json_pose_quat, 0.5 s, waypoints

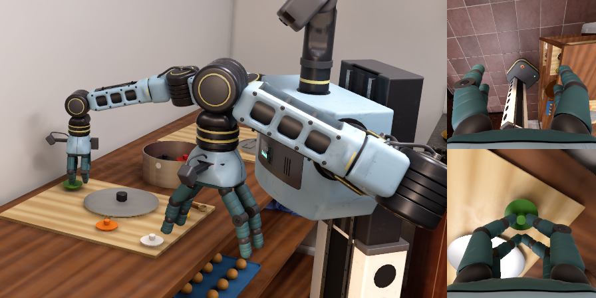R 399 -656 824, 0 0 -100, -33 -95 0, 9, tips 19 -13 130, 19 13 130, -19 5 127, -19 -5 127. L 402 347 1107, -1 0 -100, 63 -78 0, 112, tips 19 66 131, 19 -66 131, -19 -66 131, -19 66 131. Base. Camera 765 1210 1536, -38 -87 -30, -92 38 6
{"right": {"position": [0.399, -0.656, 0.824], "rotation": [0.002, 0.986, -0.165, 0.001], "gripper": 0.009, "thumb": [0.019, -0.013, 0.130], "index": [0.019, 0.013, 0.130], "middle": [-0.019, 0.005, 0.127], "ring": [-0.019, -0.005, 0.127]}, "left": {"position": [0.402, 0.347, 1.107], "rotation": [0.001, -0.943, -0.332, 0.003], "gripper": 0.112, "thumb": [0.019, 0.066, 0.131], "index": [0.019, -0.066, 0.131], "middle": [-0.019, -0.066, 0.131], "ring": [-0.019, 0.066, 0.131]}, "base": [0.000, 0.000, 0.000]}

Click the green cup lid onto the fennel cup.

{"right": {"position": [0.376, -0.596, 0.864], "rotation": [0.002, 0.983, 0.184, -0.001], "gripper": 0.000, "thumb": [0.018, 0.004, 0.122], "index": [0.019, -0.013, 0.116], "middle": [-0.019, -0.013, 0.117], "ring": [-0.019, 0.013, 0.116]}}
